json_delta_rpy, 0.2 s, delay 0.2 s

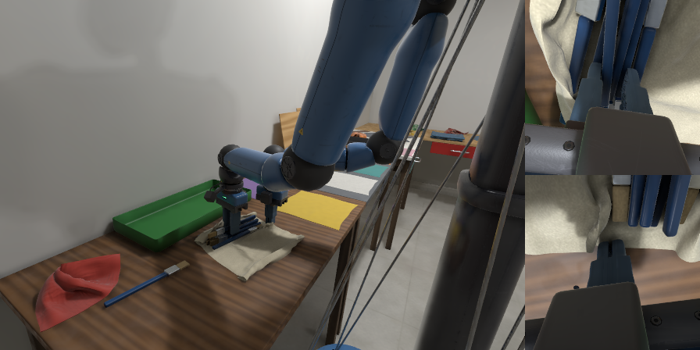R 412 -100 14, 1 -1 -100, 100 1 1, 2. L 471 37 28, 0 0 -100, -97 23 1, 23. Base. Camera -2 626 456, 50 -80 -32, -84 -54 4

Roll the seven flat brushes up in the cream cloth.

{"right": {"grip": 0.06}, "left": {"grip": 0.00}}
